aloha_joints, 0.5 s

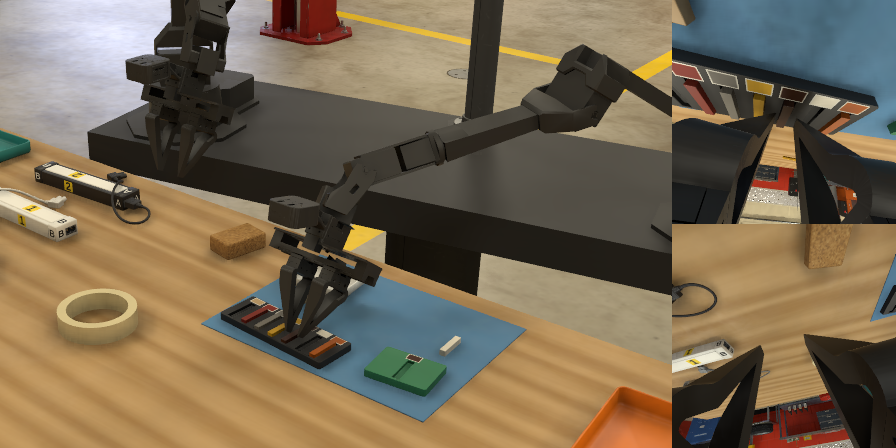R joints 39 7 110 -25 49 67, 425 -257 124, 41 -8 -91, 23 97 2, 40. L joints 46 60 42 -26 49 41, 584 26 26, 58 -13 -80, 27 96 5, 19. Camera 1523 501 657, -82 -37 -43, -43 90 3
[0.801, 1.051, 0.740, -0.452, 0.851, 0.721, 0.28, 0.684, 0.128, 1.926, -0.441, 0.849, 1.171, 0.60]

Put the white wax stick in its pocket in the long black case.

[0.776, 0.886, 0.952, -0.490, 0.813, 0.790, 0.36, 0.683, 0.128, 1.926, -0.441, 0.849, 1.171, 0.60]
